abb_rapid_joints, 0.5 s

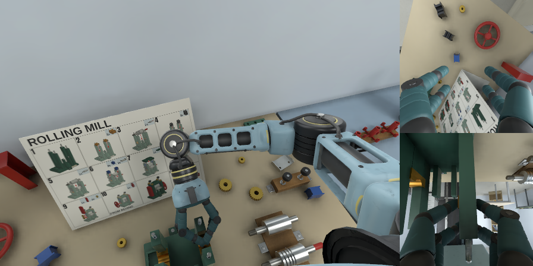R joints 60 25 -88 100 -64 101 -13, 212 -51 988, -84 -5 -54, 4 -100 2, 20, tips 19 -18 130, 19 18 131, -19 5 126, -19 -5 126. L joints 112 99 -96 126 -83 105 58, 332 400 1130, 0 0 -100, 87 50 0, 57, tips 18 37 131, 19 -36 131, -19 -37 131, -19 37 131. Torso joints 791. Base. Camera 125 -19 1485, 60 -17 -78, -28 -96 0
T_ROB_R: MoveAbsJ [60.3,25.4,-87.8,100.1,-63.7,101.4,-13.3], vmax, fine, tool0;
T_ROB_R: g_MoveTo 19.8;
T_ROB_R: Set_thumb [18.7,-17.6,130.0];
T_ROB_R: Set_index [18.6,18.3,130.8];
T_ROB_R: Set_middle [-18.6,4.7,125.7];
T_ROB_R: Set_ring [-18.6,-5.1,125.8];
T_ROB_L: MoveAbsJ [112.0,98.8,-96.1,125.8,-83.5,104.7,58.0], vmax, fine, tool0;
T_ROB_L: g_MoveTo 57.1;
T_ROB_L: Set_thumb [18.5,36.8,130.9];
T_ROB_L: Set_index [18.6,-36.4,131.3];
T_ROB_L: Set_middle [-18.6,-36.6,131.2];
T_ROB_L: Set_ring [-18.6,36.6,131.1];
Set_torso [791.4];
Set_base [0.0,0.0,0.0];

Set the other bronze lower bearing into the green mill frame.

T_ROB_R: MoveAbsJ [56.8,23.4,-90.7,93.5,-68.5,99.5,-19.2], vmax, fine, tool0;
T_ROB_R: g_MoveTo 5.1;
T_ROB_R: Set_thumb [18.7,5.5,119.9];
T_ROB_R: Set_index [18.6,-19.6,106.8];
T_ROB_R: Set_middle [-18.6,-17.2,111.1];
T_ROB_R: Set_ring [-18.6,17.4,111.1];
T_ROB_L: MoveAbsJ [112.0,98.7,-96.1,125.7,-83.5,104.7,58.0], vmax, fine, tool0;
T_ROB_L: g_MoveTo 57.7;
T_ROB_L: Set_thumb [18.5,37.4,130.8];
T_ROB_L: Set_index [18.6,-36.8,131.3];
T_ROB_L: Set_middle [-18.6,-36.9,131.2];
T_ROB_L: Set_ring [-18.6,36.9,131.1];
Set_base [-0.2,0.0,0.0];
